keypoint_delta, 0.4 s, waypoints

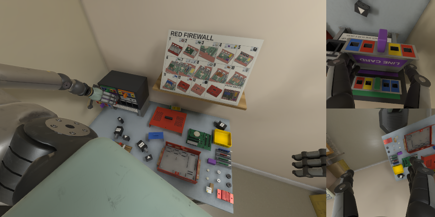R 411 324 45, 0 100 0, -83 0 56, 126, tips 0 -75 145, 23 74 147, 0 74 147, -23 74 147. L -396 588 590, 20 84 50, -95 4 31, 113, tips 0 63 146, 23 -70 148, 0 -68 148, -23 -59 147. Base. Camera 1653, 0 76 64, 100 0 0

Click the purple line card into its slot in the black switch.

R500500500501500500501500500 L504499511514500496487501505t500465500i500515504m500517504r500523501 B500500500
